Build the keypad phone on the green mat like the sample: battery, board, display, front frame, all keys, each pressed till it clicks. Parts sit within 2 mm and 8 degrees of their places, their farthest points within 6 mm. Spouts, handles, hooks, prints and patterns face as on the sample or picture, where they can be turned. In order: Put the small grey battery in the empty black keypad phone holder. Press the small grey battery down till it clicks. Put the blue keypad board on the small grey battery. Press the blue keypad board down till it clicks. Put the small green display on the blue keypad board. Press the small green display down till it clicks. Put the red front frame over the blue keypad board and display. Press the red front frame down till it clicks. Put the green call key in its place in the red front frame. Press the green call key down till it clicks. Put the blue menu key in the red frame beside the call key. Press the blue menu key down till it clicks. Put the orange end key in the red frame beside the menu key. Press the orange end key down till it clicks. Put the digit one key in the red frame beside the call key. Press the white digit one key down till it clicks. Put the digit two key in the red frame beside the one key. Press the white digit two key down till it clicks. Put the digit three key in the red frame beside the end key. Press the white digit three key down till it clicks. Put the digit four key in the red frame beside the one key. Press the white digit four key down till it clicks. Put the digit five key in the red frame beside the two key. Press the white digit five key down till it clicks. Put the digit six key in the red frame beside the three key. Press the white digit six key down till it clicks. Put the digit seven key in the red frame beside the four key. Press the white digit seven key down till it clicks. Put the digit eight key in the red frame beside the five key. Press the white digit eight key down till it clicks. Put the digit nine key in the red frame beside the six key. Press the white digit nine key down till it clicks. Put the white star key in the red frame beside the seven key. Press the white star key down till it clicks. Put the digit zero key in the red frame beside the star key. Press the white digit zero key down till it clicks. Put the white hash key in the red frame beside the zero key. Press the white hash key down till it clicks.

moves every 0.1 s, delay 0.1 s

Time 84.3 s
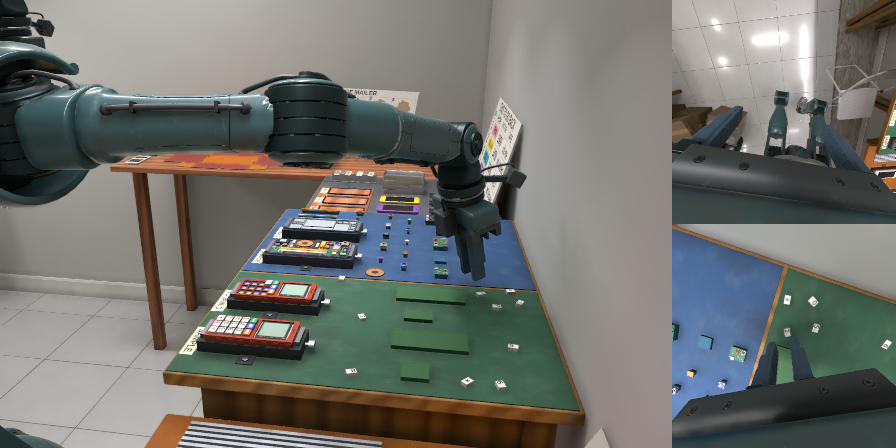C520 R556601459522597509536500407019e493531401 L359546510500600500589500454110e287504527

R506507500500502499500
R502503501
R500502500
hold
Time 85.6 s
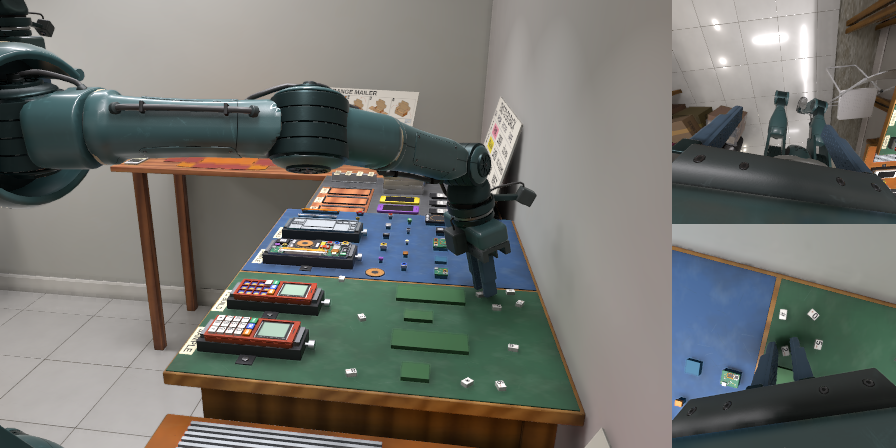C520 R560608460525597508532500405019e493534406 L359546510500600500589500454110e287504527

hold
R500500500500499500490
hold
hold
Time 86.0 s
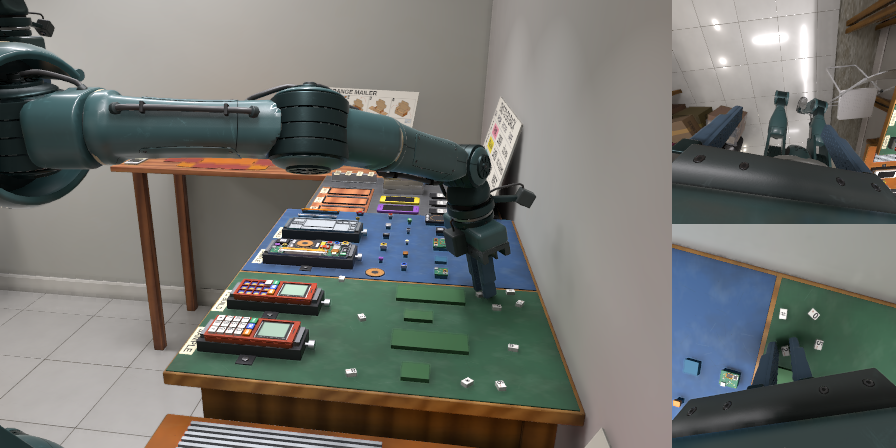C520 R560608460525597508533500406013e493534406 L359546510500600500589500454110e287504527

hold
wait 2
R499494500
R496487500500499500500
R486480500500495501500
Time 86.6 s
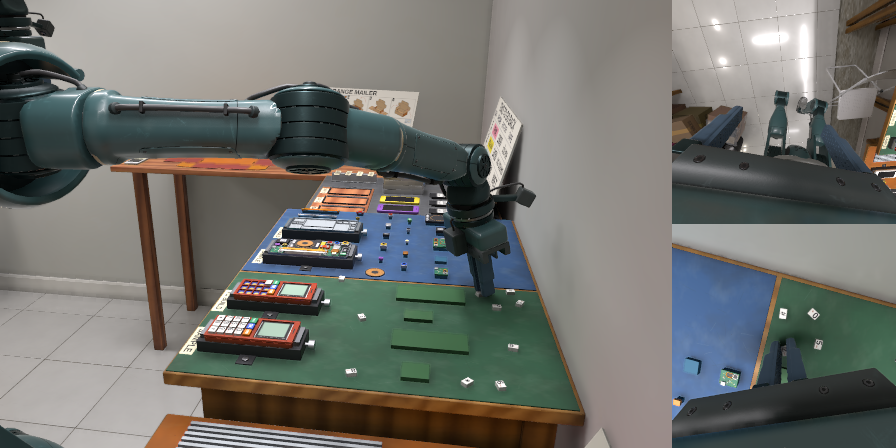C520 R559607460525597508533500406009e493534405 L359546510500600500589500454110e287504527

R475476499500491501500
R461482498500486501500
R449490498499481502500
R442497498499479502500
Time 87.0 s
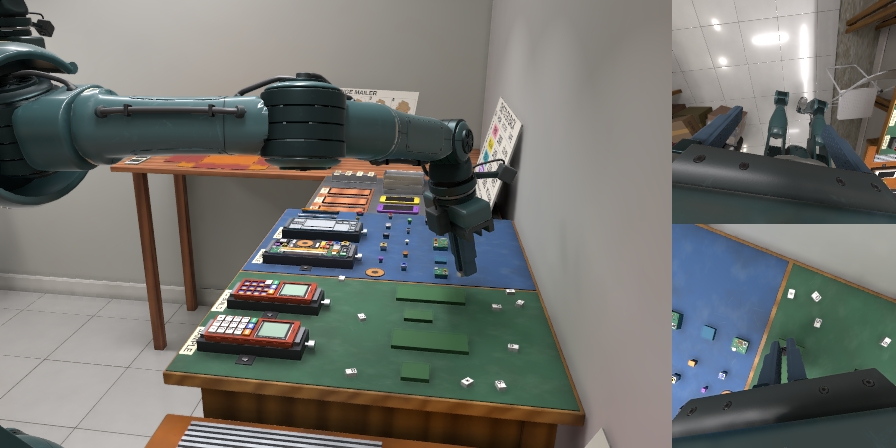C520 R549599459522597511545500411009e492531394 L359546510500600500589500454110e287504527

R439500498499478502500
R437500497499477502500
R437500497500477501500
R438501497500477501500
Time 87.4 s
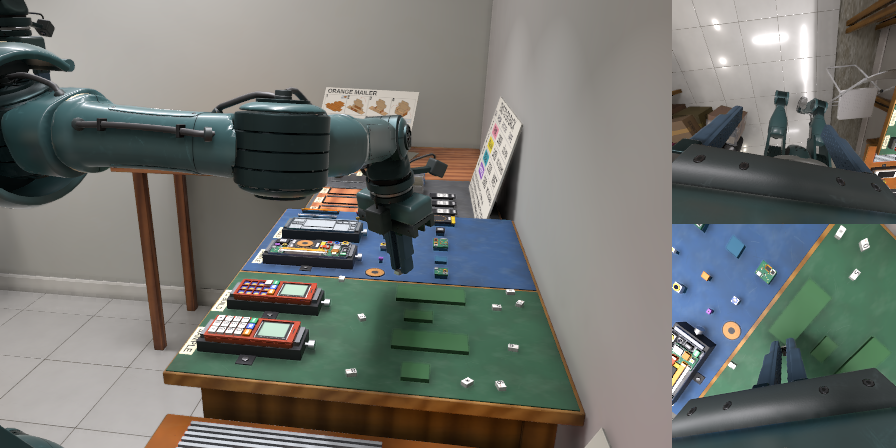C520 R523598457516597516572500430009e487534378 L359546510500600500589500454110e287504527

R438501496500477501500
R438501497501477500500
R439501497502478500500e490507485
R444500496502480501500e491508488
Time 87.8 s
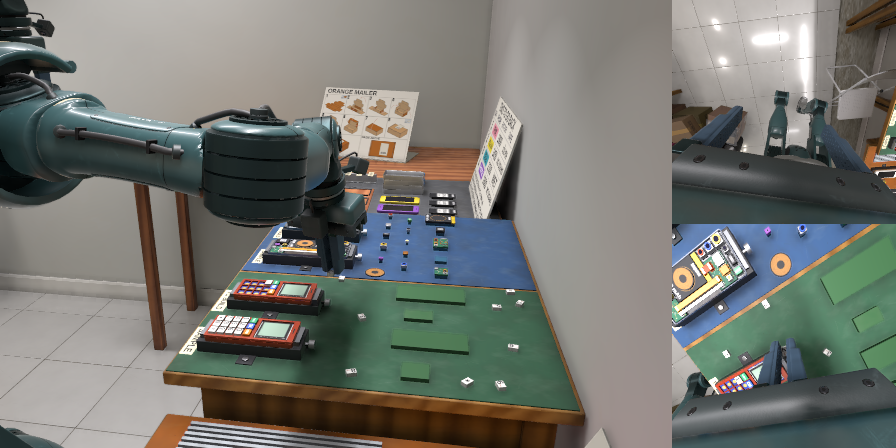C520 R496598456511597521591499459009e483536369 L359546510500600500589500454110e287504527

R454500497501483501500
R468504498501488501500
R480507499501493500500
R491505499500497500500
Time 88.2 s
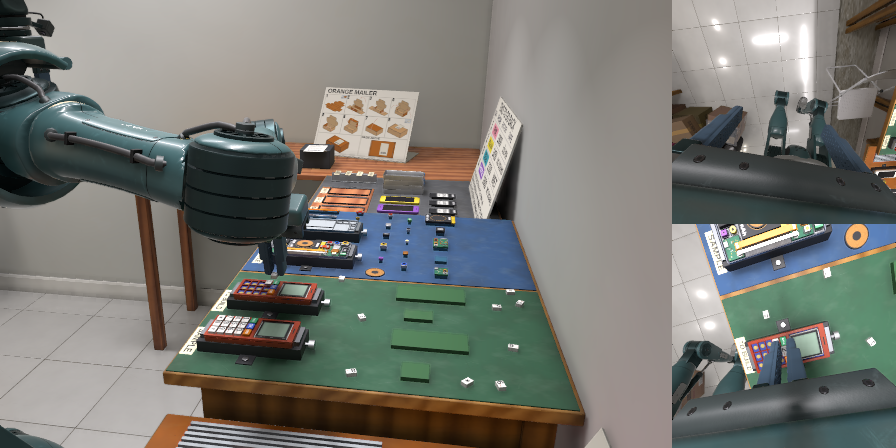C520 R476598454505597525599500483009e480538365 L359546510500600500589500454110e287504527

R498502500
R500501500
R500501500
R500501500
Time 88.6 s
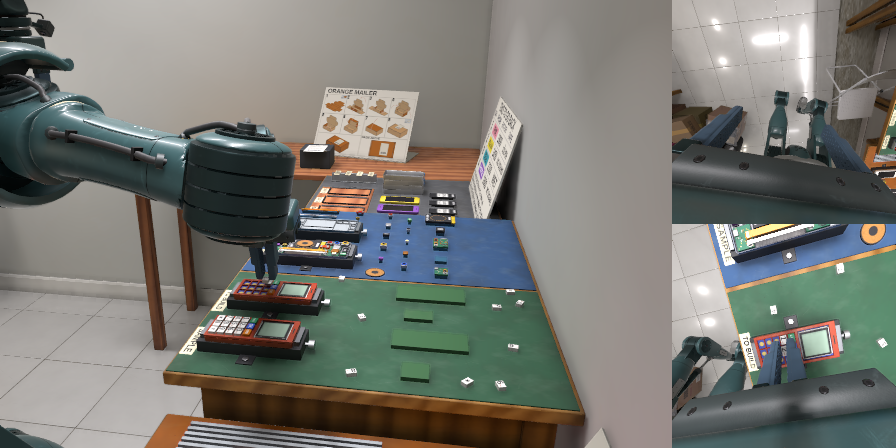C520 R474600454504597525599500485009e480538365 L359546510500600500589500454110e287504527

hold
hold
R501501500
R501503499
R500504499500499500500
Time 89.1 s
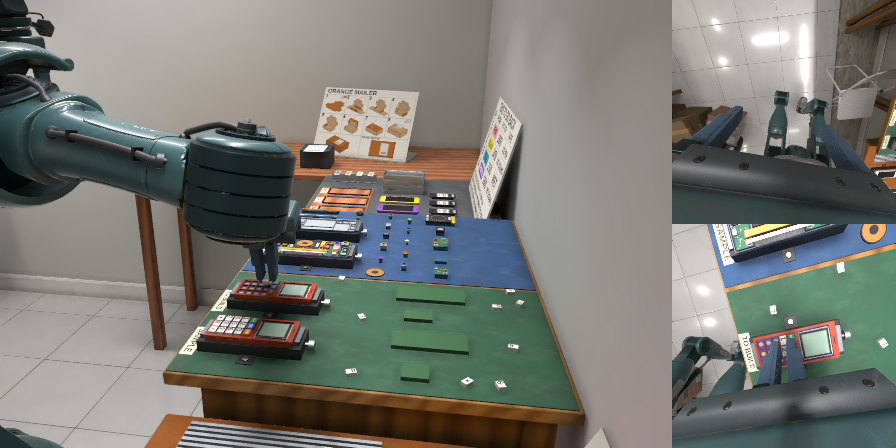C520 R474600454504597525599500485009e480538365 L359546510500600500589500454110e287504527

R500504499
R500503499
R500502500500500500504
hold
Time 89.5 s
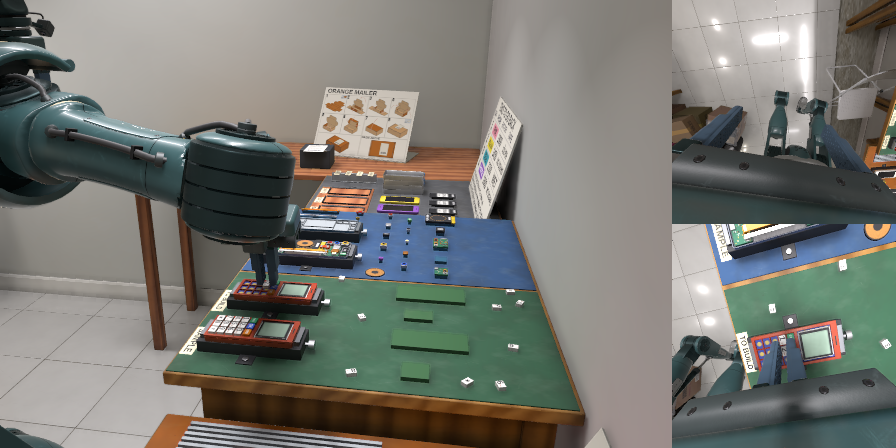C520 R474602453504597525599500486009e480538365 L359546510500600500589500454110e287504527

hold
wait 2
R500498500
R500496500500500500494
hold
